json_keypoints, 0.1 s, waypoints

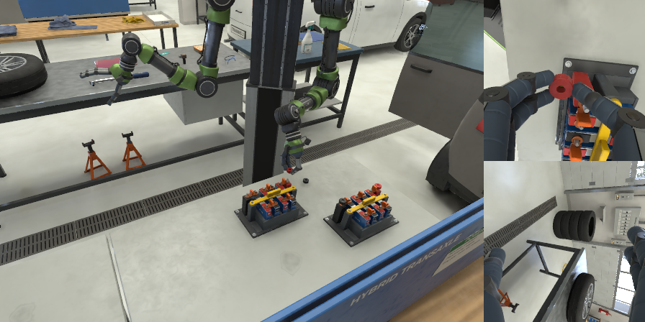R 337 -672 389, 44 -76 -47, 24 -41 88, 126, tips 0 -75 146, 12 74 147, -12 74 147. L 359 151 135, -3 -1 -100, 76 65 -3, 17, tips 0 16 145, 12 -19 146, -12 -18 146. Base. Camera 1377 127 911, -79 -14 -60, -20 98 3
{"right": {"points": [284.1, -580.8, 445.4, 319.4, -642.7, 324.3, 354.4, -702.2, 453.1], "thumb": [0.0, -74.9, 145.6], "index": [11.5, 73.7, 146.7], "middle": [-11.5, 73.7, 146.7]}, "left": {"points": [363.1, 151.3, 255.3, 373.2, 162.7, 134.8, 344.9, 138.6, 135.9], "thumb": [0.0, 16.0, 144.8], "index": [11.5, -18.9, 146.5], "middle": [-11.5, -17.5, 146.4]}, "base": [0.0, 0.0, 0.000]}

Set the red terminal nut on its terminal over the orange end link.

{"right": {"points": [284.6, -581.0, 445.6, 319.4, -642.9, 324.3, 355.5, -702.1, 452.9], "index": [11.5, 73.6, 146.8], "middle": [-11.5, 73.6, 146.8]}, "left": {"points": [409.4, 146.9, 269.9, 414.1, 152.6, 149.6, 395.3, 140.2, 150.4], "thumb": [0.0, 9.3, 142.5], "index": [11.5, -11.9, 144.4], "middle": [-11.5, -10.8, 144.4]}, "base": [-0.2, -0.1, 0.000]}
